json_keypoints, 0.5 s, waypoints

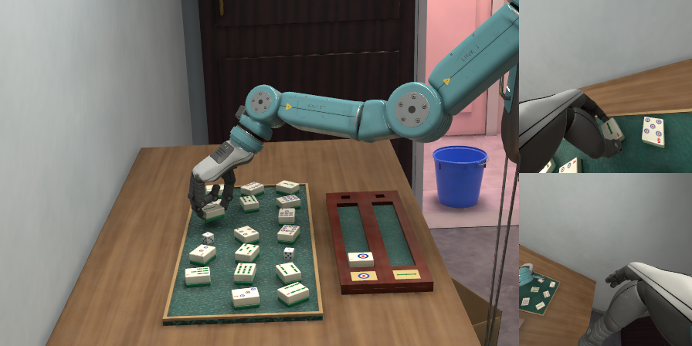R 470 24 1391, 0 0 -100, 100 0 0, 96, tips 15 -12 123, 21 106 124, 4 106 125. L 644 324 846, 17 -12 -98, -58 -81 0, 22, tips 15 -19 125, 16 -70 126, 6 -43 72. Base. Camera 33 1584 1424, 35 -87 -35, -93 -36 -5
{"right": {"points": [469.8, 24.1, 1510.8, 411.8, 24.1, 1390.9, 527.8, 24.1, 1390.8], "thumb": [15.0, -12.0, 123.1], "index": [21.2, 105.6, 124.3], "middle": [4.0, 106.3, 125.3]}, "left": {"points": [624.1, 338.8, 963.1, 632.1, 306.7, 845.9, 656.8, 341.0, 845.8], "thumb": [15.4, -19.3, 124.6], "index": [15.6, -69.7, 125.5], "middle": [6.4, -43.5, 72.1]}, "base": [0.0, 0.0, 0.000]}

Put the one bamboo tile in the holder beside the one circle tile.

{"right": {"points": [468.9, 24.5, 1510.8, 410.9, 24.5, 1390.8, 526.9, 24.5, 1390.7]}, "left": {"points": [564.6, 362.9, 988.3, 556.4, 335.9, 870.8, 583.1, 341.5, 870.8], "thumb": [16.5, -33.9, 121.5], "index": [16.6, -55.7, 122.5], "middle": [6.5, -43.5, 66.3]}, "base": [0.3, -0.6, 0.000]}
